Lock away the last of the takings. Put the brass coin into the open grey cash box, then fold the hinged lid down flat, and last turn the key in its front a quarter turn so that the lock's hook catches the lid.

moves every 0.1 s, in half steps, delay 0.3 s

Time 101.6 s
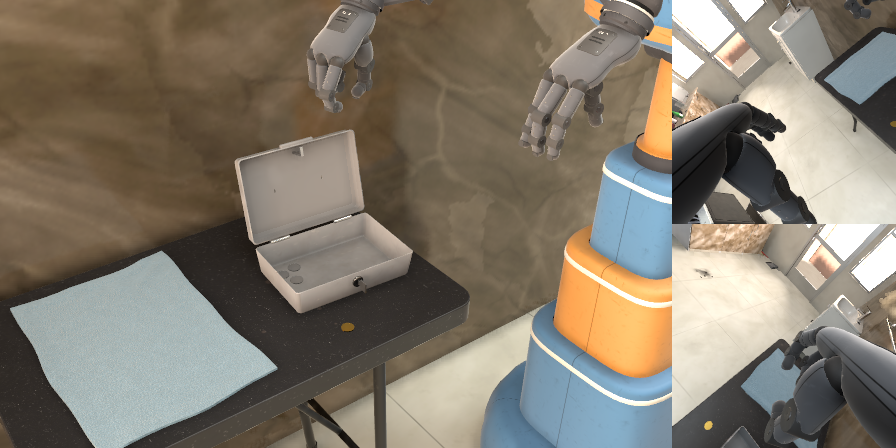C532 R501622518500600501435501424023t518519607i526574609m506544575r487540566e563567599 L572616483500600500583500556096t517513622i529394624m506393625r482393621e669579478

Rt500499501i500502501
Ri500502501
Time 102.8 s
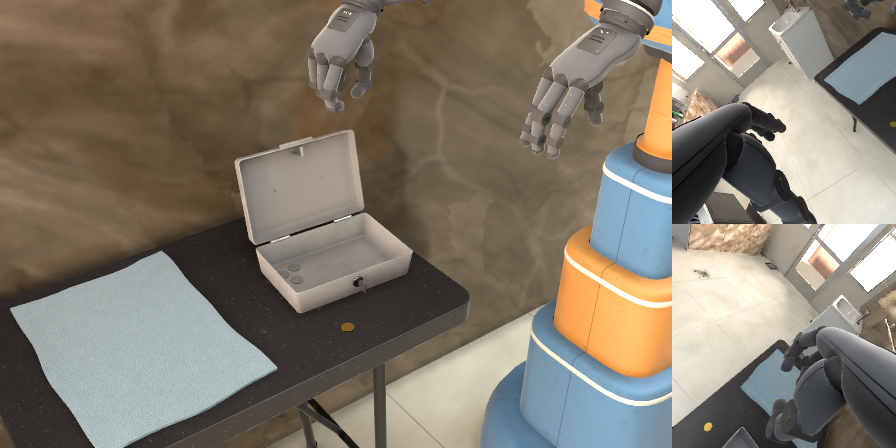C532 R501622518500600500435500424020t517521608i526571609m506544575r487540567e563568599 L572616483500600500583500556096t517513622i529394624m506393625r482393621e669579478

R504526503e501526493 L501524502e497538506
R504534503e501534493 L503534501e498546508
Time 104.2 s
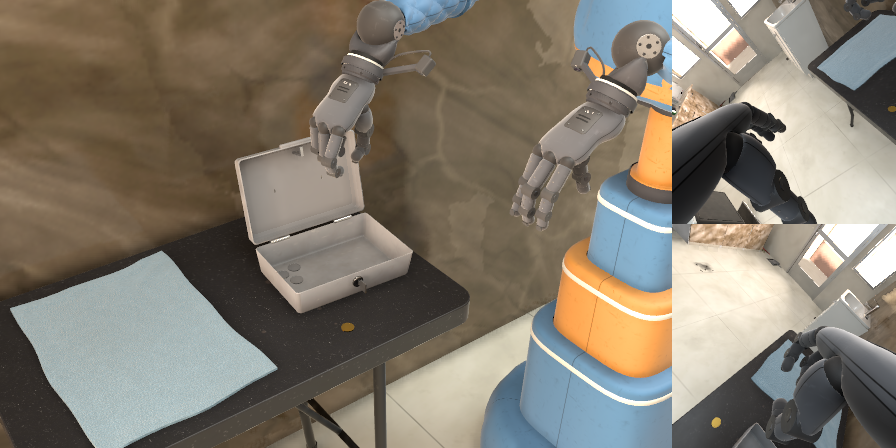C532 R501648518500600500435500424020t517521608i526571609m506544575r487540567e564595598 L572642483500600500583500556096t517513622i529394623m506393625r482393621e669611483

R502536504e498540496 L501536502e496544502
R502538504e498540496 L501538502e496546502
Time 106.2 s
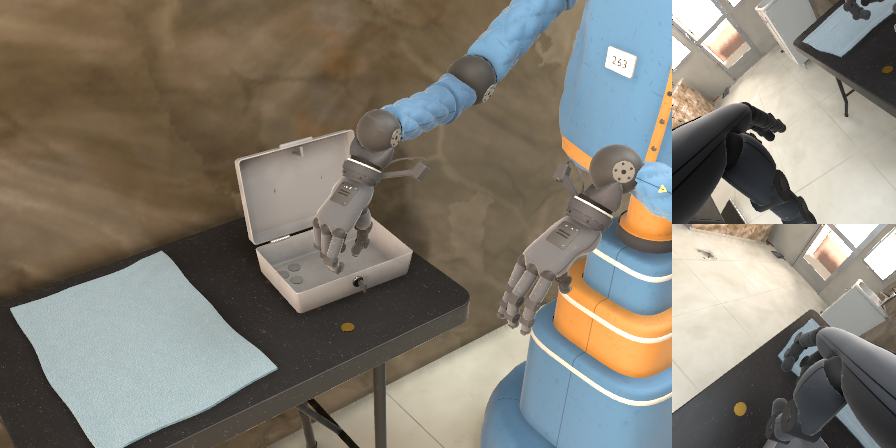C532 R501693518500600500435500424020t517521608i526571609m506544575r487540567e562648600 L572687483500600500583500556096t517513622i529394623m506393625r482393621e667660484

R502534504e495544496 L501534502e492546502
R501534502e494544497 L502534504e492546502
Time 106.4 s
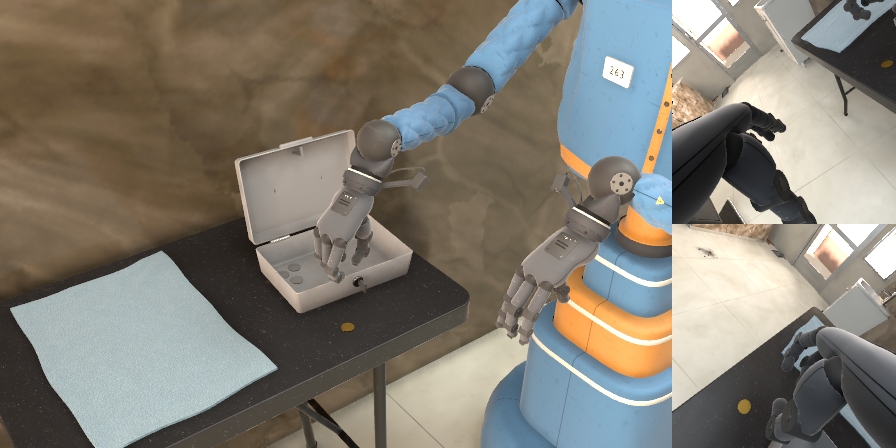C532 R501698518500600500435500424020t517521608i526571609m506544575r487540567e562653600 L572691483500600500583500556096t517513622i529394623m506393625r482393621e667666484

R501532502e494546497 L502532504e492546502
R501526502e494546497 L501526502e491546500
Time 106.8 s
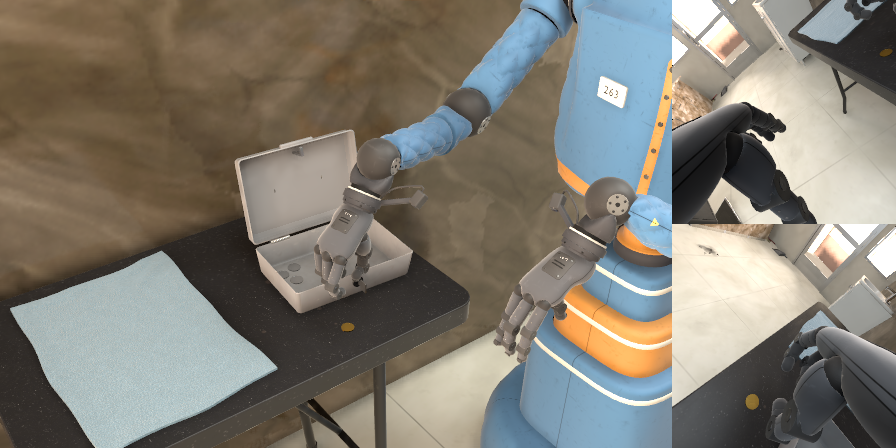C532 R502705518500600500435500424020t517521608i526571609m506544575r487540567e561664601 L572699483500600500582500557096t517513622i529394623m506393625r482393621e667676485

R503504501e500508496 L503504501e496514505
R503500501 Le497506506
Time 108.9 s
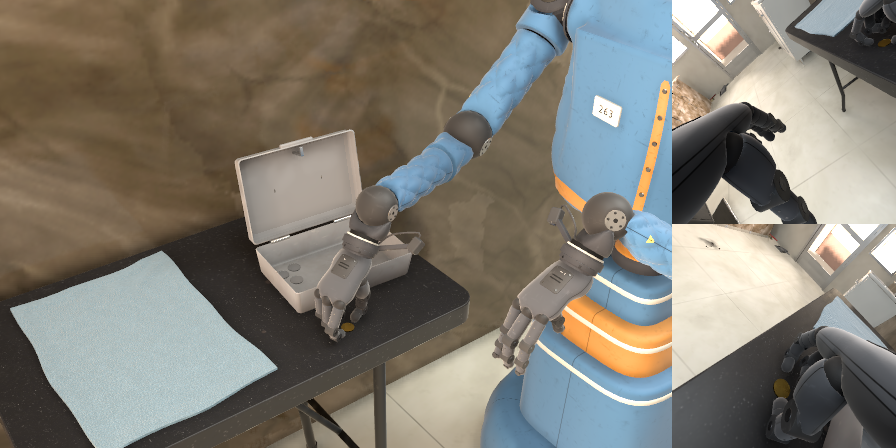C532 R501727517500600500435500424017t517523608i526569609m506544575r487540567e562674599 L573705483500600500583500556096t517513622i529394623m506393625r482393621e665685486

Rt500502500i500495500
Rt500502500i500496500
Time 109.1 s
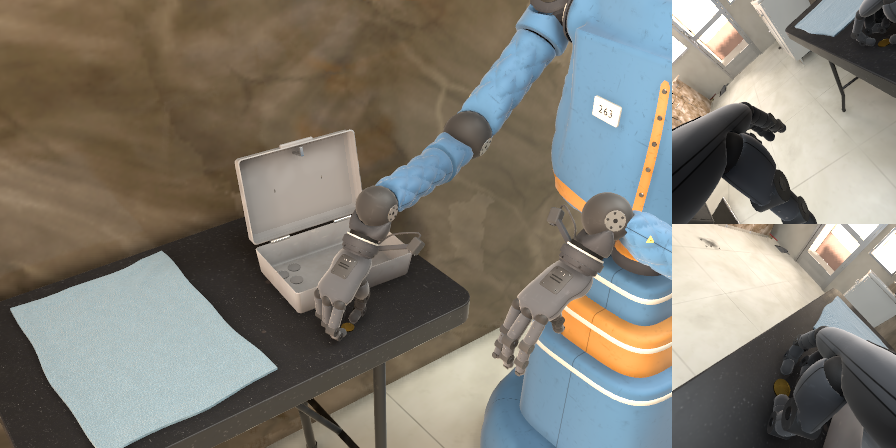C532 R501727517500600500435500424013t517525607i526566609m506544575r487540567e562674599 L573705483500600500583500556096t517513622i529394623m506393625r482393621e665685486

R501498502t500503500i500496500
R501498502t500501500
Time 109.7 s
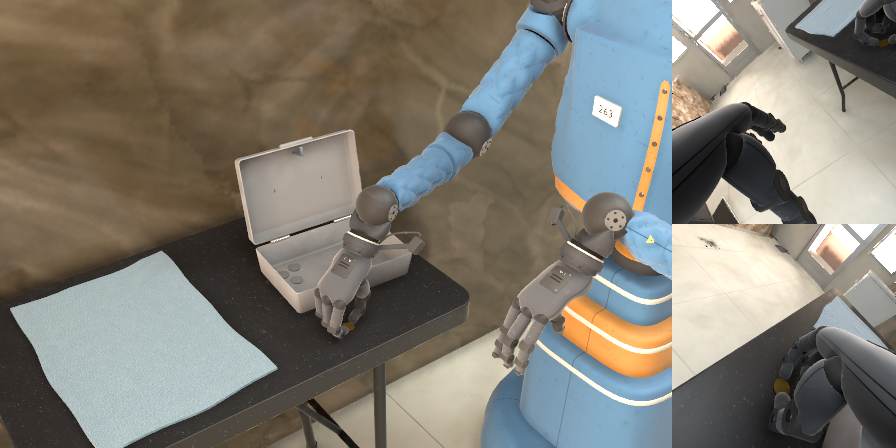C532 R501727517500600500435500424008t518528608i525561609m506544575r487540567e562674599 L573705483500600500583500556096t517513622i529394623m506393625r482393621e665685486

Rm500500497r500500497
hold
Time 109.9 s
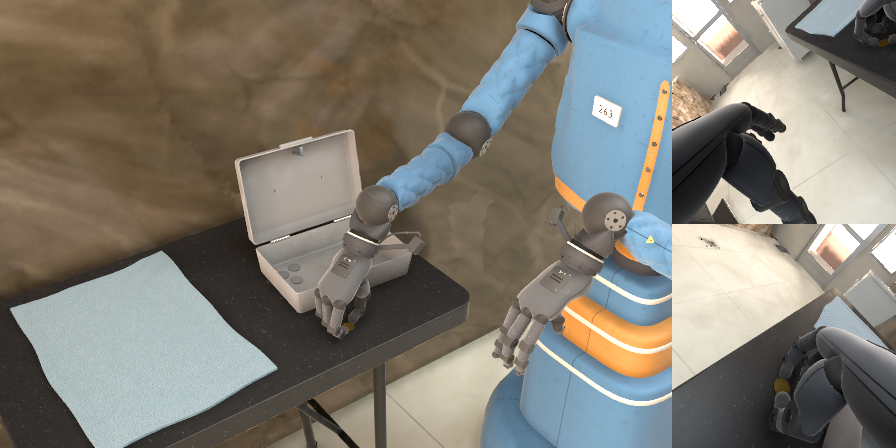C532 R501727517500600500435500424007t518528607i525561609m506544573r487540565e562674599 L573705483500600500583500556096t517513622i529394623m506393625r482393621e665685486

Rm500500497r500500497
hold
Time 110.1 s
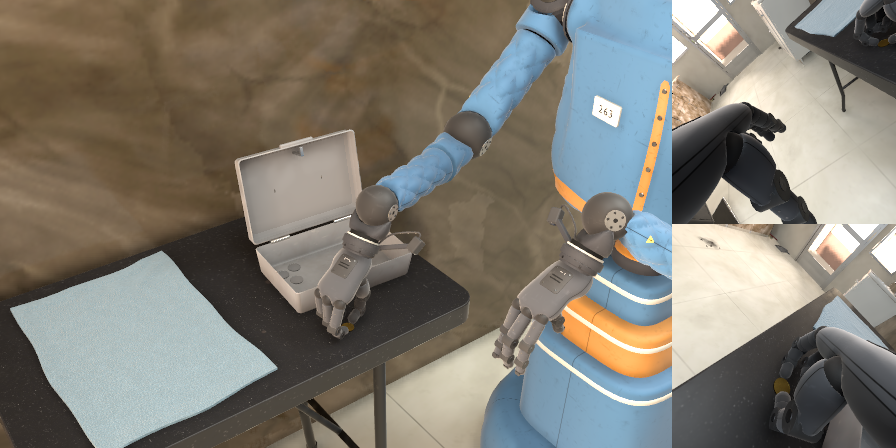C532 R501727517500600500435500424007t517528607i525561609m506544572r487540563e562674599 L573705483500600500583500556096t517513622i529394623m506393625r482393621e665685486

R501490502m500500497r500501498
R501478502
R501458502
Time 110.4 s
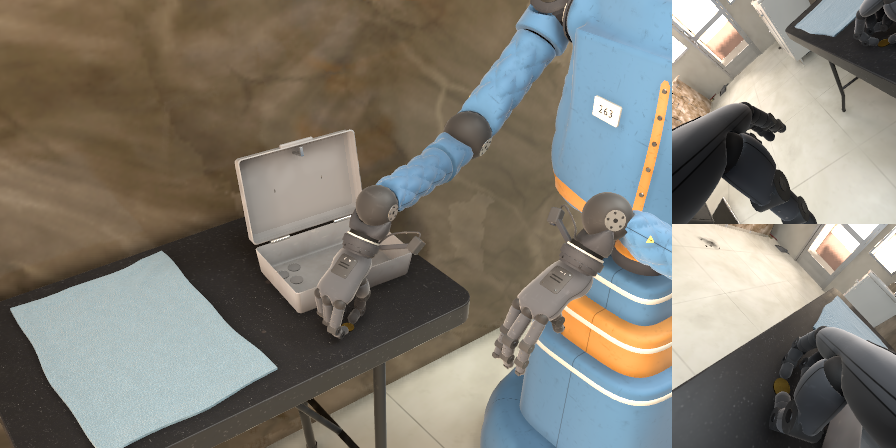C532 R501727517500600500435500424007t517528608i525561609m506544569r487540561e562674599 L573705483500600500583500556096t517513622i529394623m506393625r482393621e665685486

R502440504500502500500m500501498r500501498 L501496502
R501430506500506500500
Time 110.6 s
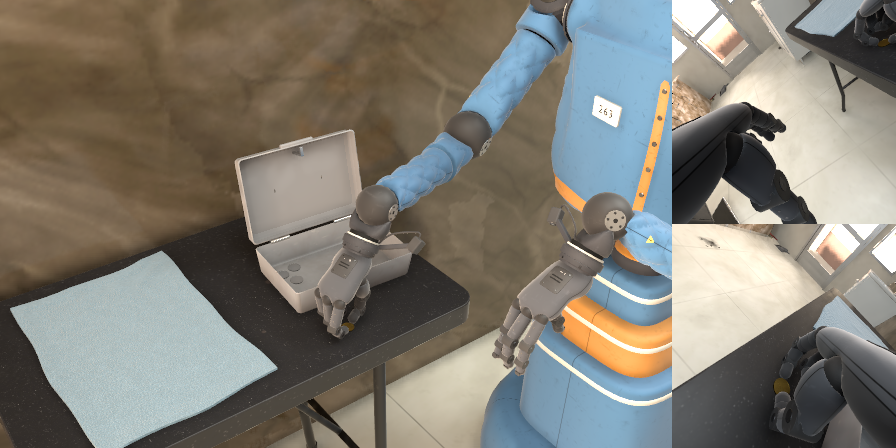C532 R501727518500600500435500424007t517528608i525561609m506544568r487540560e562674599 L573705483500600500583500556096t517513622i529394623m506393625r482393621e665685486

R499428512500506500500
R495440532500510500500e481498524
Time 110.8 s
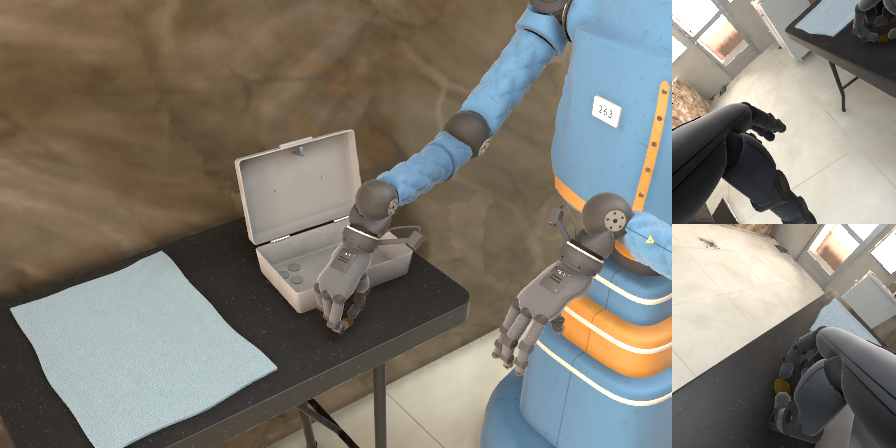C532 R501723518500600500435500424007t517528608i525561609m506544567r487541560e562674599 L572705483500600500583500556096t517513622i529394623m506393625r482393621e665685486

R486460559500514500500e469504557
R483480584499516498500e464506581
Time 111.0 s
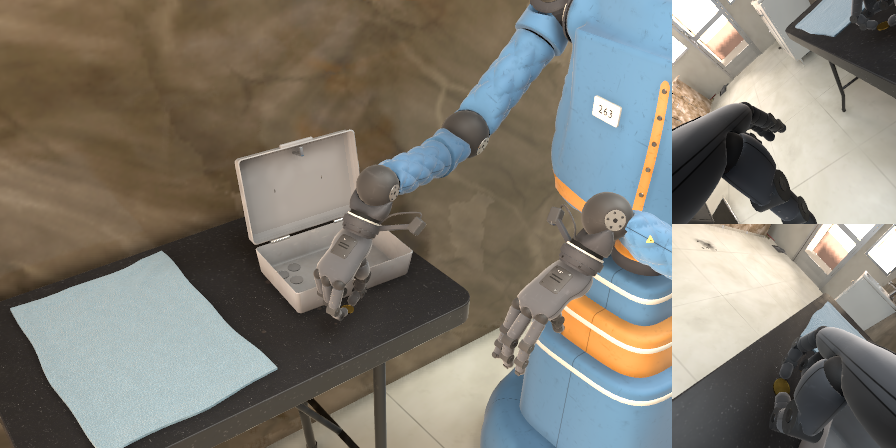C532 R501715518500600500433500426008t517528608i525561609m506545565r487542558e561674600 L572705483500600500583500556096t517513622i529394623m506393625r482393621e665685486

R479490597499518498500e475512584
R479494602500518500500
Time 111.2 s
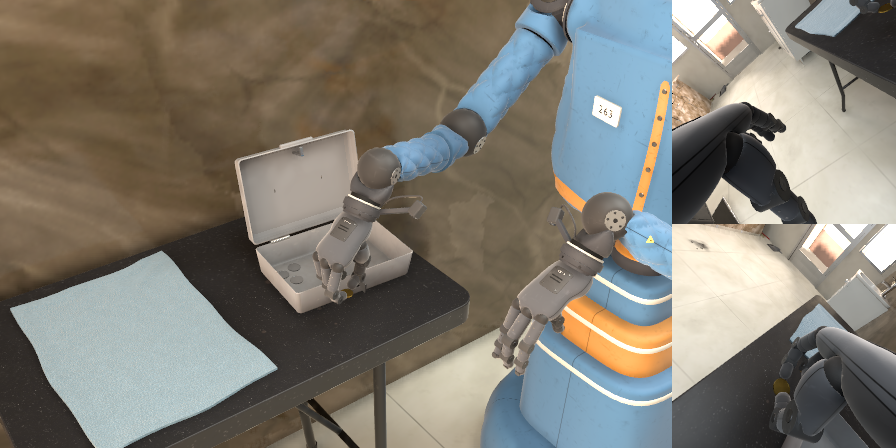C532 R500709521499600500431500428008t517528608i525561609m506545565r487542558e559674603 L572705483500600500583500556096t517513622i529394623m506393625r482393621e665685486

R479498602502518499500
R483496579501516497500
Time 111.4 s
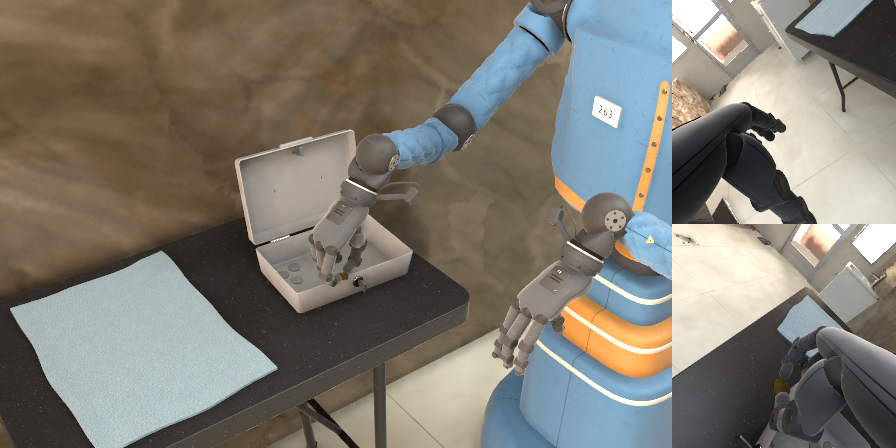C532 R498706530500600500426500432008t517528608i525561609m506545565r487542558e555675612 L572705483500600500583500556096t517513622i529394623m506393625r482393621e665685486

R493496538
hold
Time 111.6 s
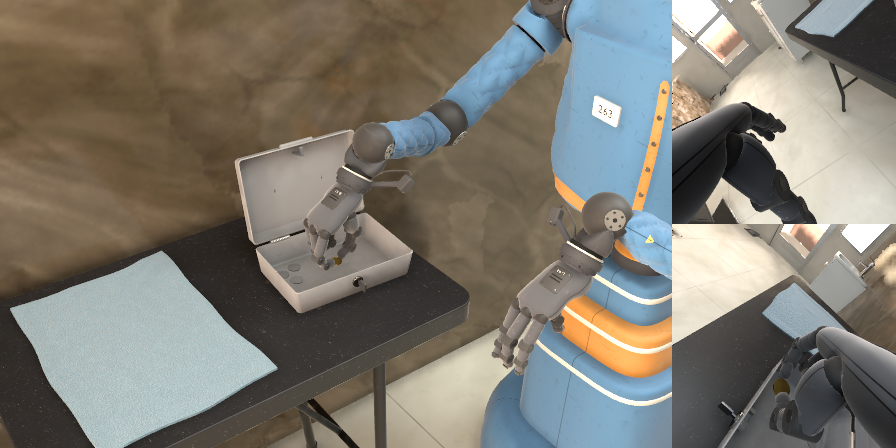C532 R496706541499600500422499438008t517528608i525561609m506545565r487542558e554678621 L572705483500600500583500556096t517513622i529394623m506393625r482393621e665685486

R502498499501500502500
hold
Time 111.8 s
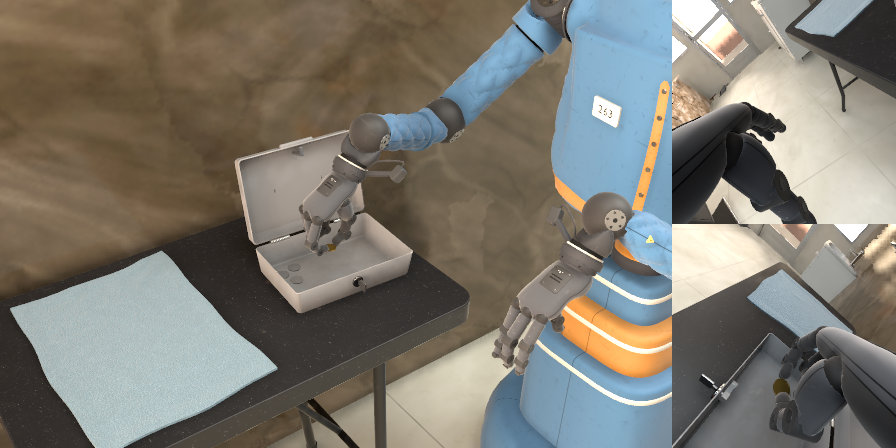C532 R494706549500600500419500442008t517528608i525561609m506545565r487542558e554679627 L572705483500600500583500556096t517513622i529394623m506393625r482393621e665685486

hold
R500496500
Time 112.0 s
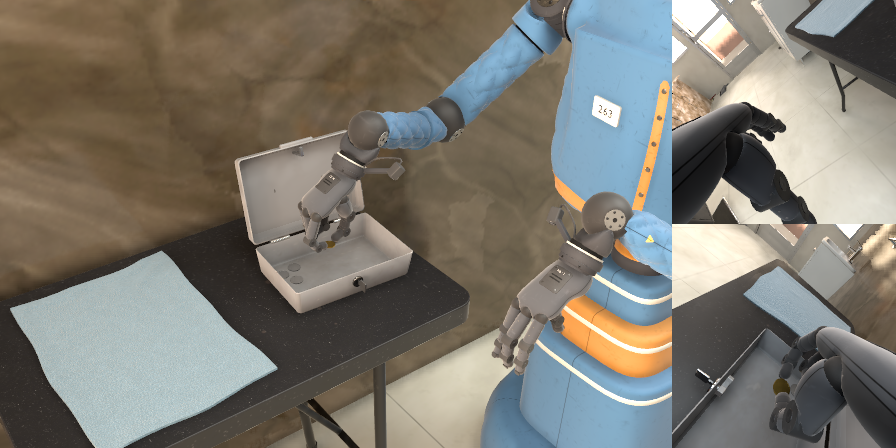C532 R493706551501600500418500443008t517528608i525561609m506545565r487542558e554679628 L572705483500600500583500556096t517513622i529394623m506393625r482393621e665685486

R500502500
R502532499
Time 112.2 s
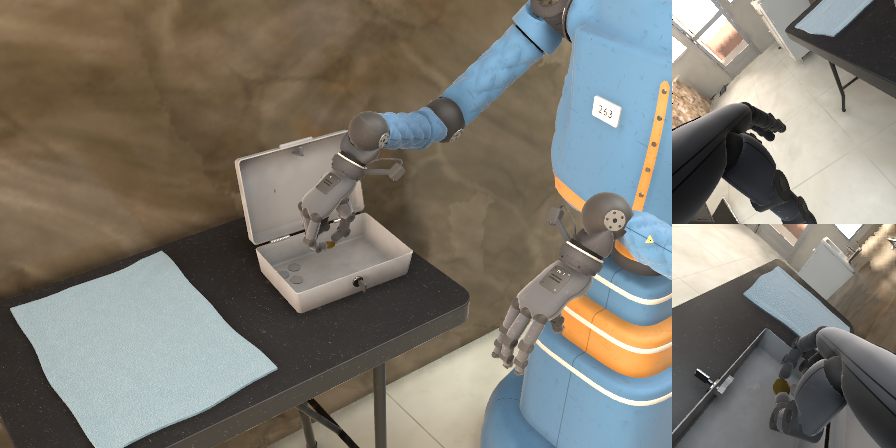C532 R493706551500600500417500444008t517528608i525561609m506545565r487542558e554680628 L572705483500600500583500556096t517513622i529394623m506393625r482393621e665685486

R503562501
R503570501
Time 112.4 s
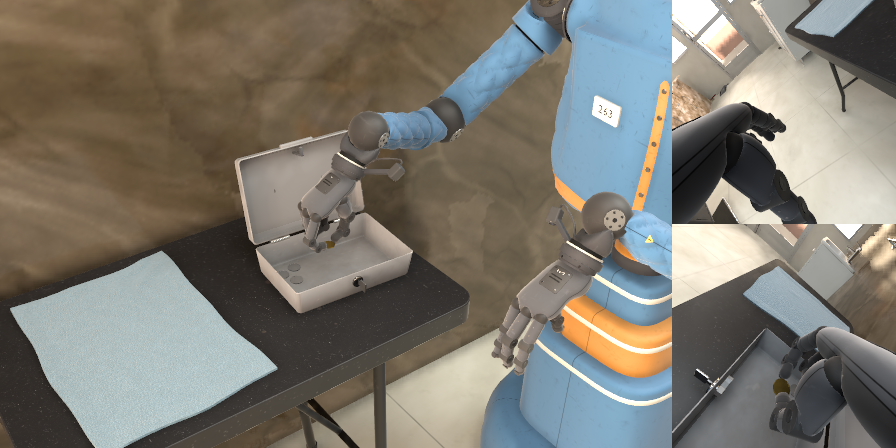C532 R493706551500600500417500444008t517528608i525561609m506545565r487542558e554679628 L572705483500600500583500556096t517513622i529394623m506393625r482393621e665685486

R502562499
R503546501
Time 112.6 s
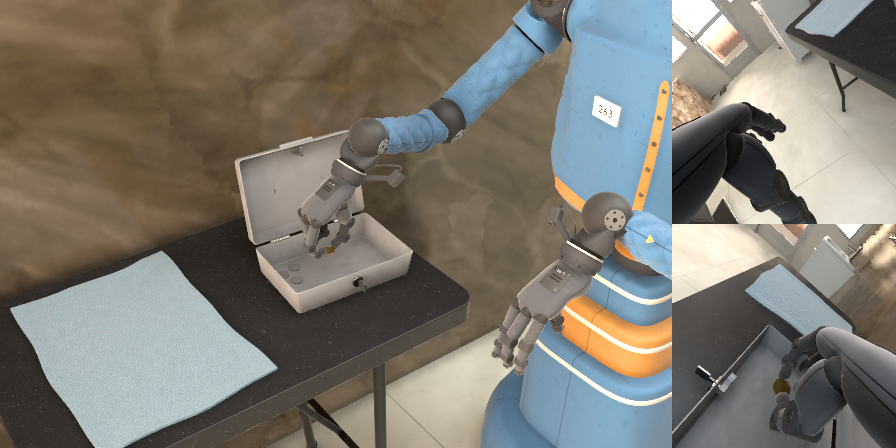C532 R493709551500600500417500443008t517528608i525561609m506545565r487542558e555680628 L572705483500600500583500556096t517513622i529394623m506393625r482393621e665685486

R503528501t501503499i500497499
R503510501t500501500i500499500
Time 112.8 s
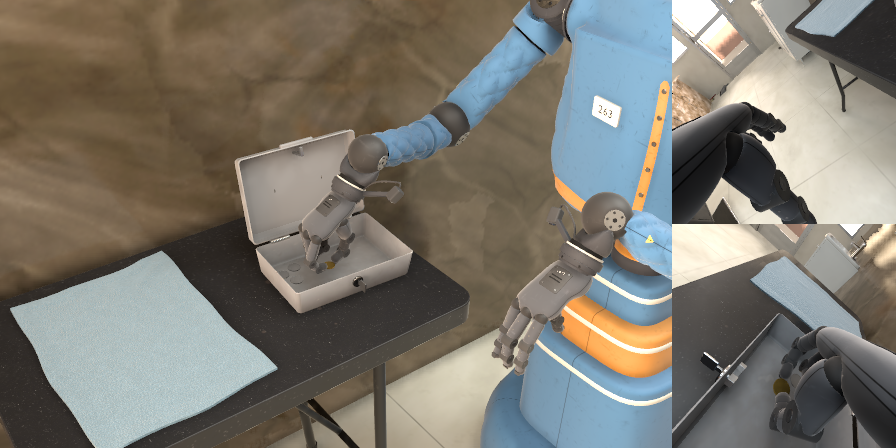C532 R493719551500600500418500443008t517528608i525561609m506545565r487542558e557682628 L572705483500600500583500556096t517513622i529394623m506393625r482393621e665685486

Rt500499500i500501500
R501498502t500498500i500502500
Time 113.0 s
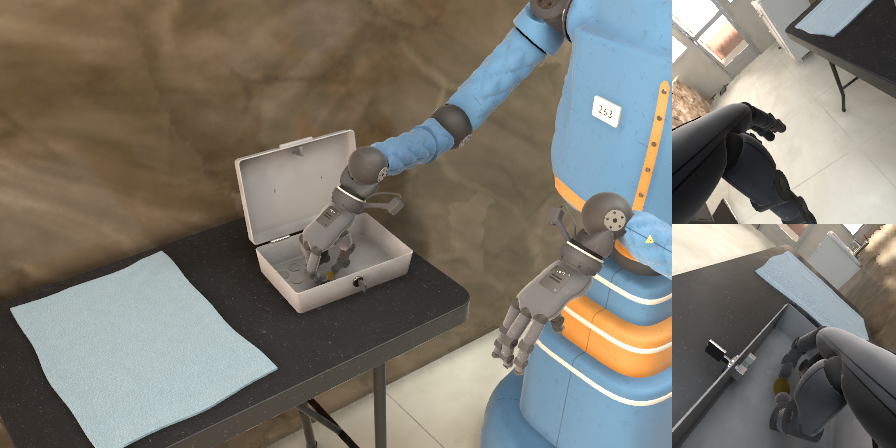C532 R493723551500600500418500443008t517528608i525561609m506545565r487542558e558683628 L572705483500600500583500556096t517513622i529394623m506393625r482393621e665685486

Rt500497500i500503500
Rt500495500i501507500m500499504r500499504
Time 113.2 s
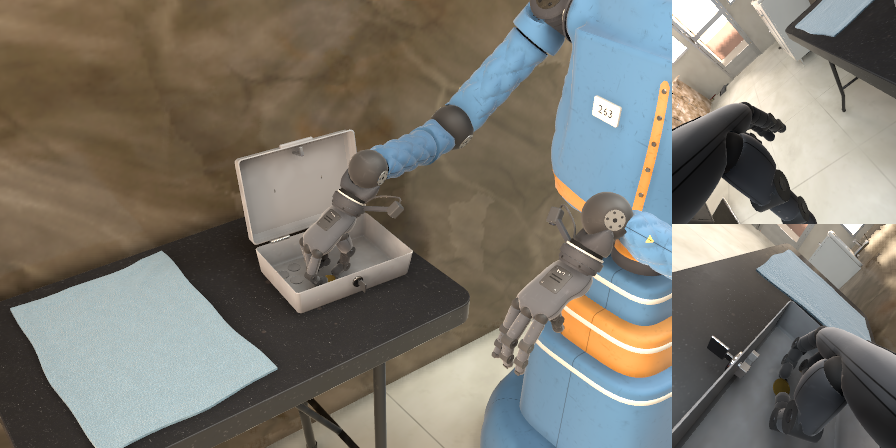C532 R493725550500600500418500443008t517528608i525561609m506545565r487542558e559684628 L572705483500600500583500556096t517513622i529394623m506393625r482393621e665685486

Rt500497500m500499507r500499505
Rm500499507r500499506
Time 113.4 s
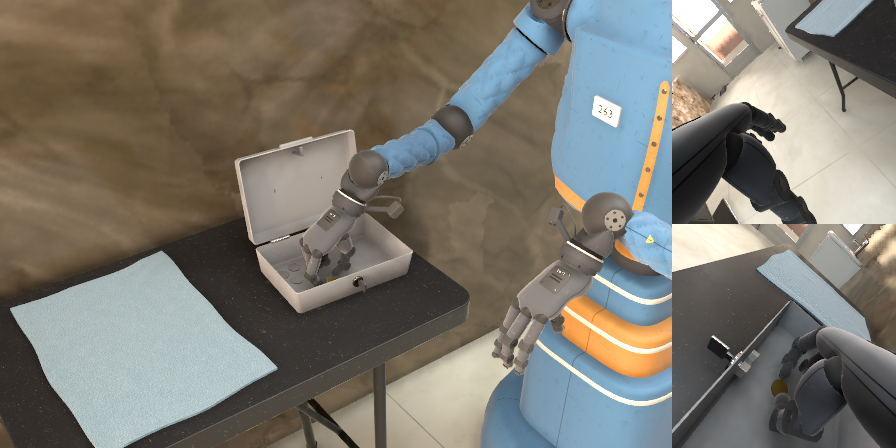C532 R493725551500600500418500443010t517527608i525562609m506545565r487542558e559684628 L572705483500600500583500556096t517513622i529394623m506393625r482393621e665685486

Rm500500505r500499505
Rm500500503
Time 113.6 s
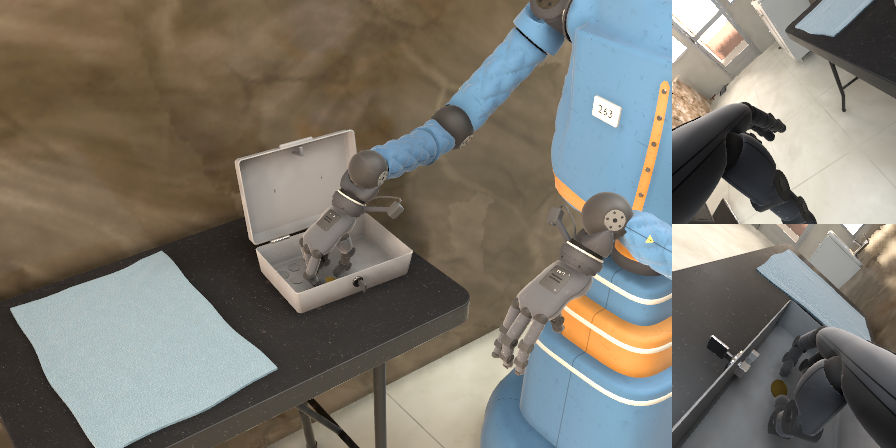C532 R493725551500600500418500443013t517525608i526564609m506544566r487542558e559684628 L572705483500600500583500556096t517513622i529394623m506393625r482393621e665685486

Rr500500502
Rm500500501r500500501
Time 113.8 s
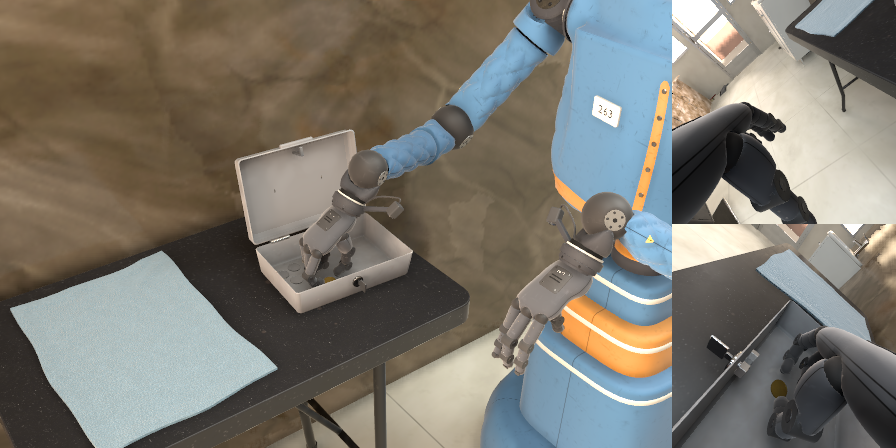C532 R493725551500600500418500443016t517523608i526568609m506543571r487541563e559684628 L572705483500600500583500556096t517513622i529394623m506393625r482393621e665685486

Rm500500501
hold
hold
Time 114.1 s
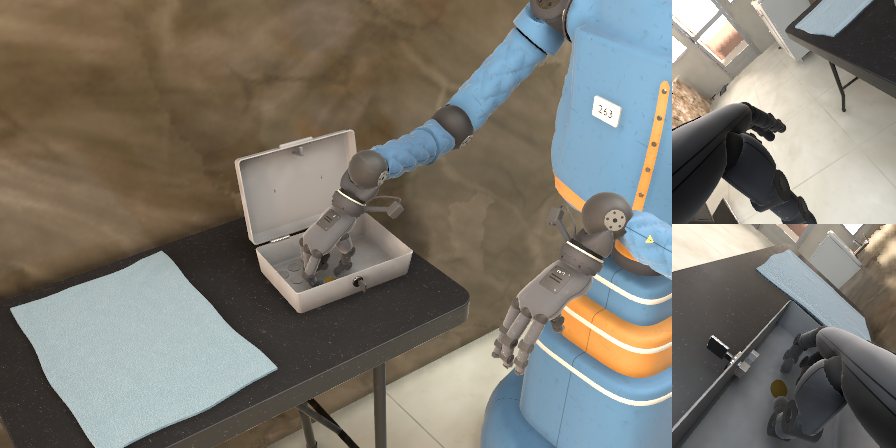C532 R493725551500600500418500443016t517523608i526569609m506543575r487540566e559684628 L572705483500600500583500556096t517513622i529394623m506393625r482393621e665685486

R502496499
R501496497
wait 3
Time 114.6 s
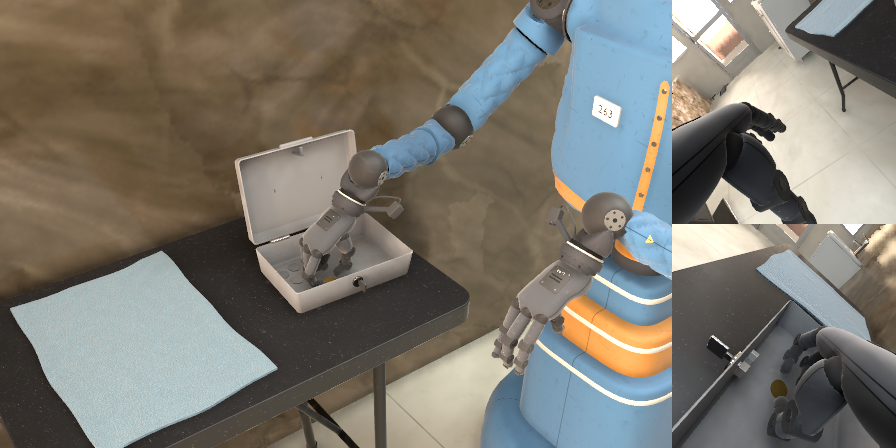C532 R493725550500600500418500443016t517523608i526569609m506543575r487540566e559684628 L572705483500600500583500556096t517513622i529394623m506393625r482393621e665685486

R502460499502492499500t500499500i500502500
R504422498504482500500t500498500i500503500
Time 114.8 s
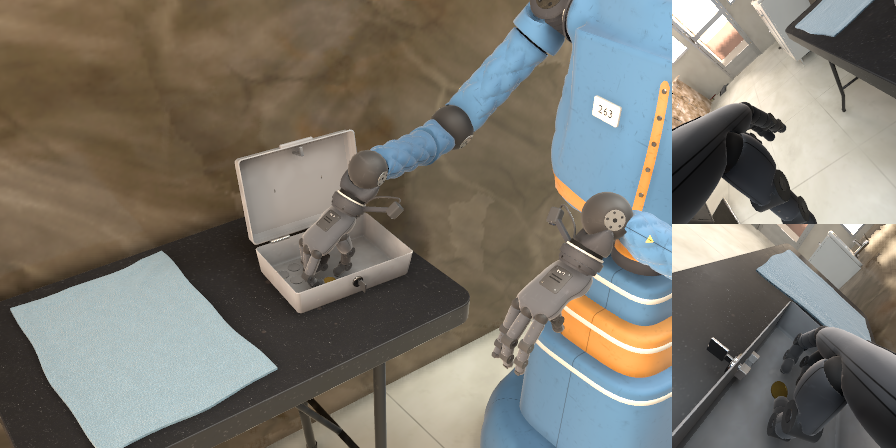C532 R493725550500600500418500443016t517523608i526569609m506543575r487540566e559683627 L572705483500600500583500556096t517513622i529394623m506393625r482393621e665685486

R502412499506478503500t500498500
R501426502506476503500t500498500i500502500
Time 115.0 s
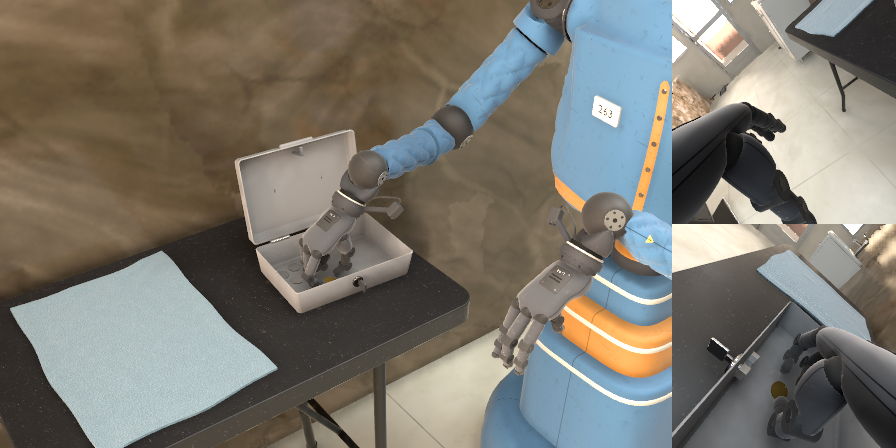C532 R493724550500600500418500443016t517523608i526569609m506543575r487540566e559683627 L572705483500600500583500556096t517513622i529394623m506393625r482393621e665685486

R499440507508472502500t500497500i500503500
R497452511511468503500i500502500
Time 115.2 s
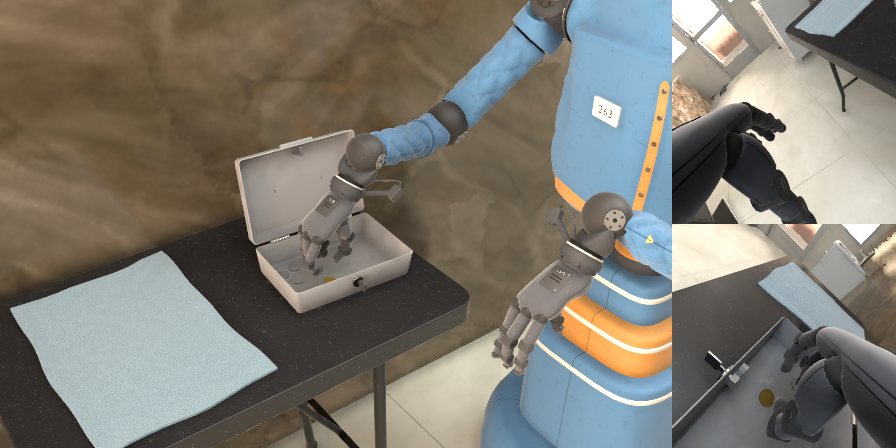C532 R493714550499600502423501436018t517522608i526571609m506543575r487540566e556681627 L572705483500600500583500556096t517513622i529394623m506393625r482393621e665685486

R496460514511466503500t500496500i500504500
R497464515511466503500t500498500i500502500
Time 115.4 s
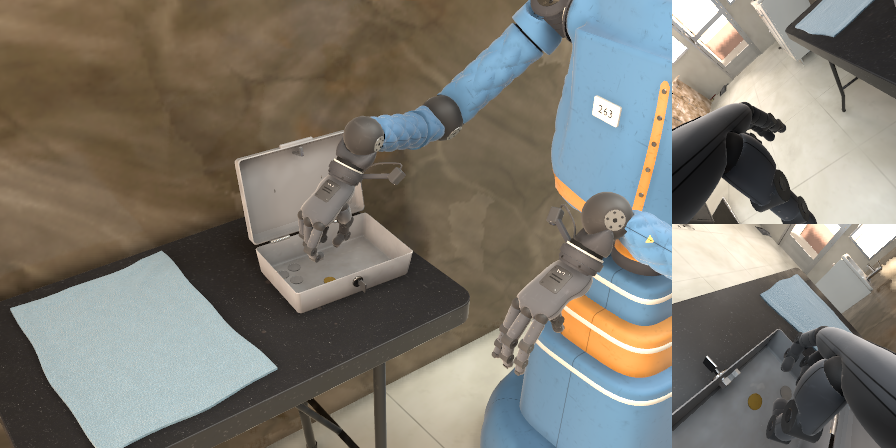C532 R493709550498600504427501431019t517521608i526571609m506543575r487540566e553678628 L572705483500600500583500556096t517513622i529394623m506393625r482393621e665685486

R495464516511464503500t500496500i500504500
R494464514511464503500t500498500i500502500
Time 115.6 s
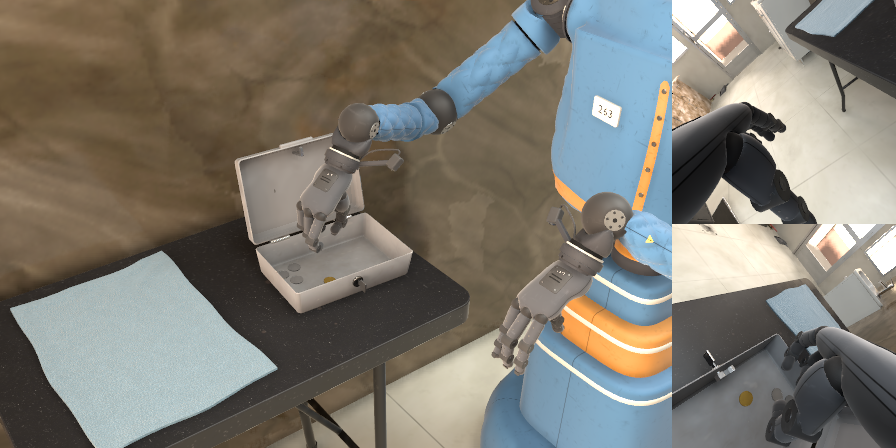C532 R492704551496600508436503423022t517519608i526573609m506543575r487540566e550675629 L572705483500600500583500556096t517513622i529394623m506393625r482393621e665685486

R494466514511464503500t500495503i500504503
R495466516511464503500t500498501i500502501
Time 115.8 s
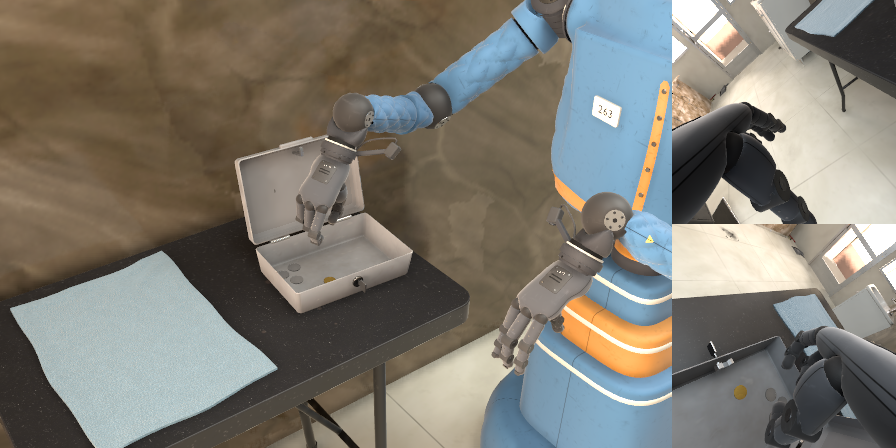C532 R492699553492599512450506414025t517517608i527575609m506543575r487540566e548672630 L572705483500600500583500556096t517513622i529394623m506393625r482393621e665685486

R495464516509466504500t500495505i500504505
R495466516511466503500
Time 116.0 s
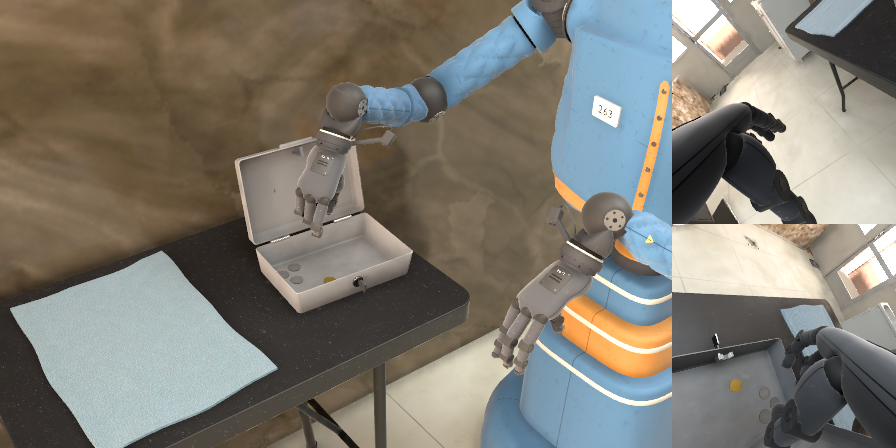C532 R490695555489598515462510408028t517516608i527577609m506543575r487540566e545669630 L572705483500600500583500556096t517513622i529394623m506393625r482393621e665685486

R497466515511464503500t500495506i500505506
R496464518511464503500t500498503i500502503
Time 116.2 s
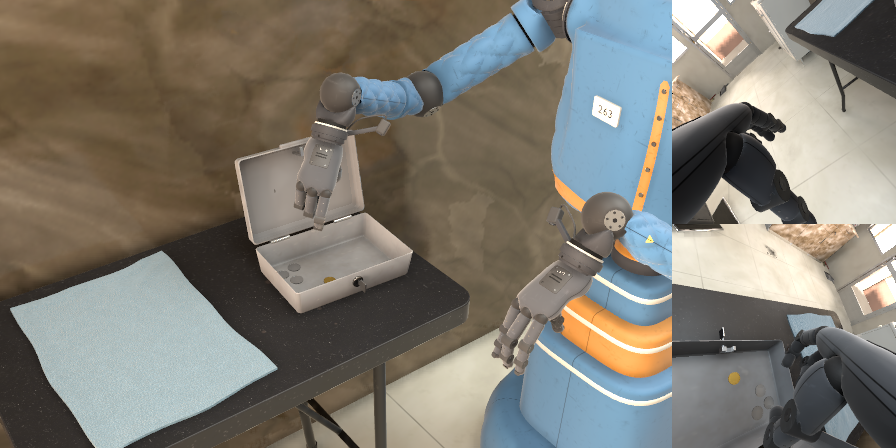C532 R490693556486598517472512405031t517514610i527579611m506543575r487540566e543666631 L572705483500600500583500556096t517513622i529394623m506393625r482393621e665685486

R496466518511466503500t500496505i500504505
R495466516511466503500t500498503i500502503
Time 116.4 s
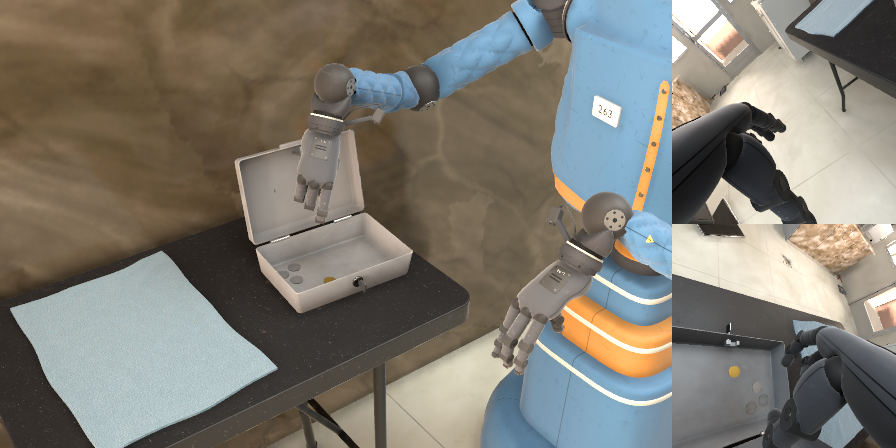C532 R489688558481596519488517402036t517510613i527582615m506543575r487540566e541663631 L572705483500600500583500556096t517513622i529394623m506393625r482393621e665685486

R497466515511464503500t500496506i500504506
R497464515511464503500t500499502i500502502
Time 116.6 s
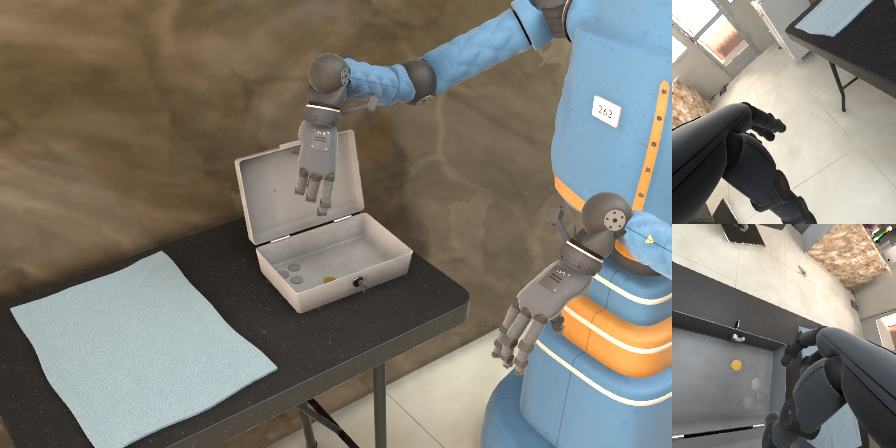C532 R488685560477595520501521402039t517508616i527584617m506543575r487540566e539660631 L572705483500600500583500556096t517513622i529394623m506393625r482393621e665685486

R496464518511464503500t500497504i500504504
R496466518512466505500i500502502
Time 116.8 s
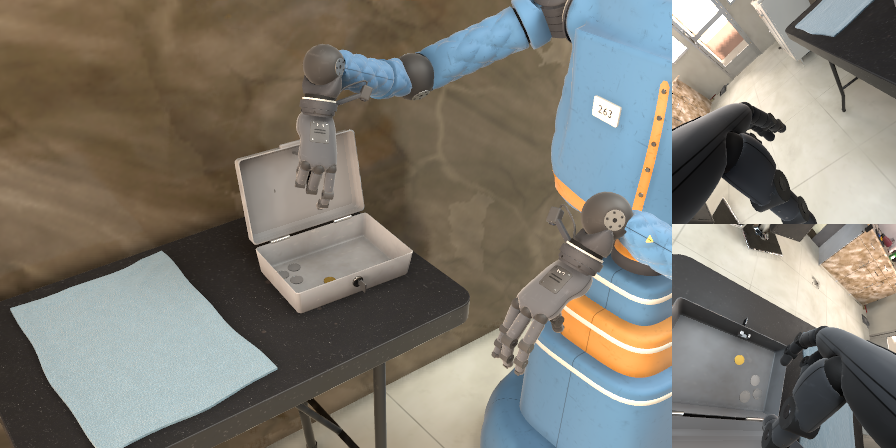C532 R487681562473594520514525404042t516506618i527586620m506543575r487540566e538656630 L572705483500600500583500556096t517513622i529394623m506393625r482393621e665685486

R496466518512466505500t500496502i500504502
R497468515509468504500t500496501
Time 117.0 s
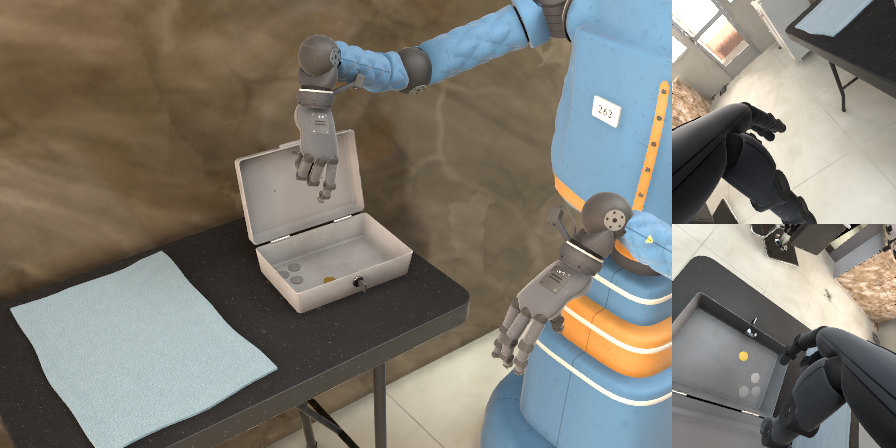C532 R486678563469593520527529408044t516505621i527588623m506543575r487540566e536653630 L572705483500600500583500556096t517513622i529394623m506393625r482393621e665685486

R498478510505480502500
hold
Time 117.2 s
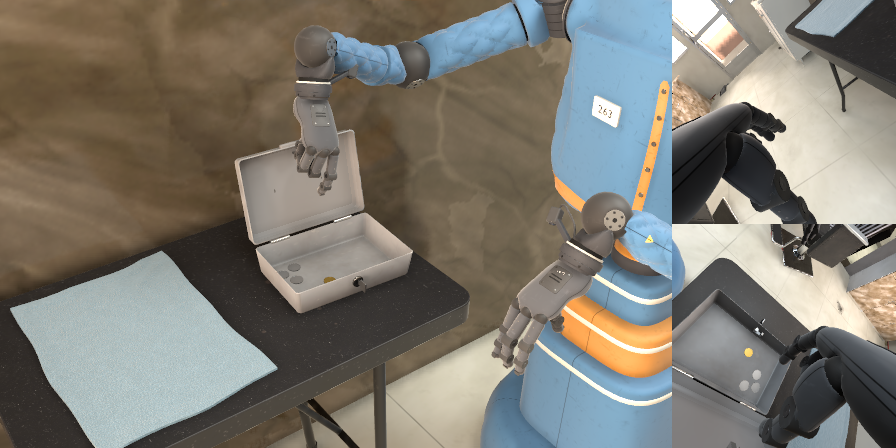C532 R486675565465592520536532412047t516503623i528591624m506543575r487540566e535650629 L572705483500600500583500556096t517513622i529394623m506393625r482393621e665685486

Rt501500500
hold
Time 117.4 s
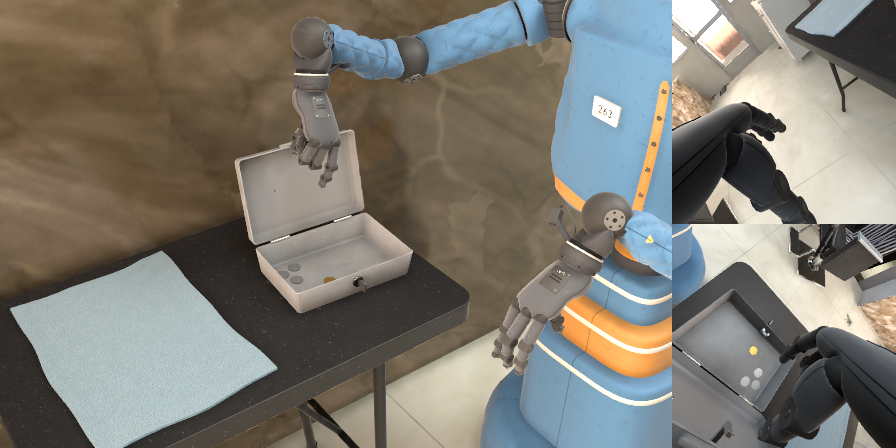C532 R485672566461590518546536419050t516501623i528593625m506543575r487540566e534647629 L572705483500600500583500556096t517513622i529394623m506393625r482393621e665685486

hold
Rt500498500i500502500m500500504
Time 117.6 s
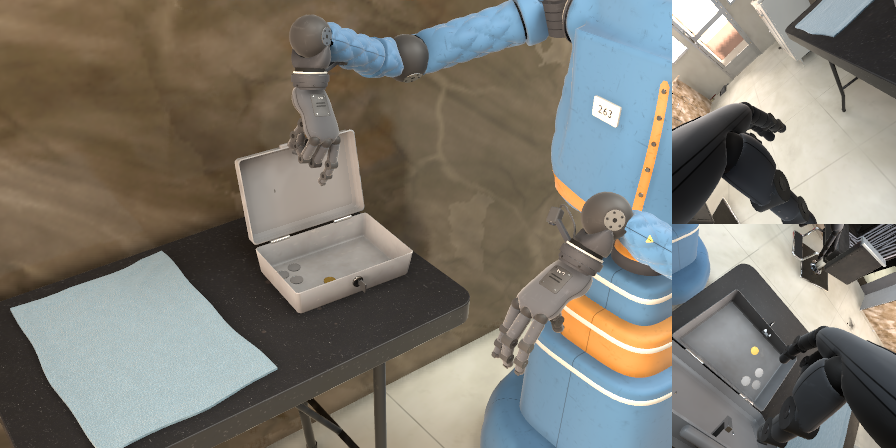C532 R484671567461590518548537421052t517500624i528593625m506543575r487540566e534646628 L572705483500600500583500556096t517513622i529394623m506393625r482393621e665685486

Rt500495500i501506500m500506522
Rt500491499i501510499m500529543
Rt500490499i501510499m500552543
Rt500492498m500552526
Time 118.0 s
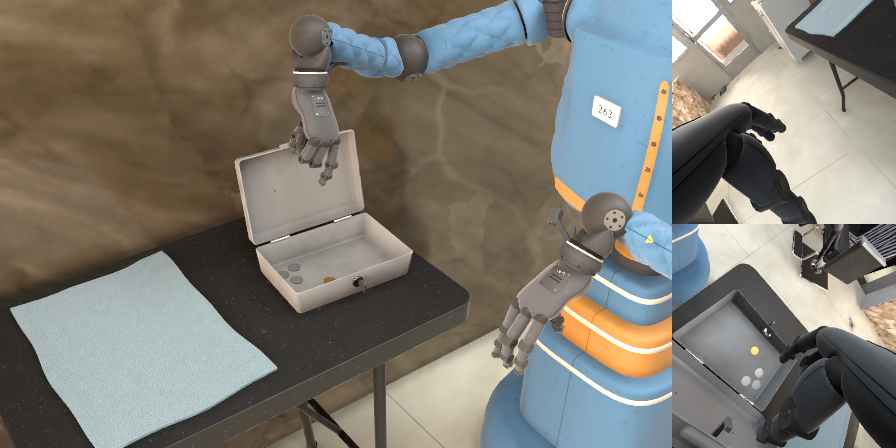C532 R484671567461590518548537420052t517500624i528593625m506543575r487540566e534646628 L572705483500600500583500556096t517513622i529394623m506393625r482393621e665685486

Rt500496499m500538507
Ri500501500m500518500
